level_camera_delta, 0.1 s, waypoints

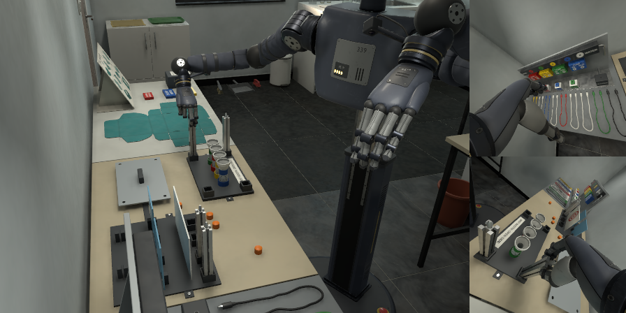R -162 659 1487, 0 100 -1, 29 -1 -96, 18, tips 14 30 124, 23 63 126, 6 63 125, -10 42 56, -22 42 51. L 238 313 614, 0 100 0, 70 0 71, 96, tips 15 12 123, 21 -106 124, 4 -106 125, -13 -107 122, -28 -104 102. Base. Camera 1638, 0 48 88, 100 -1 0

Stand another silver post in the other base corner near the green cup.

R499517502501500500486t504528489i498484495m499488495r500500500l500500500 L499500500500500500500 B500500500
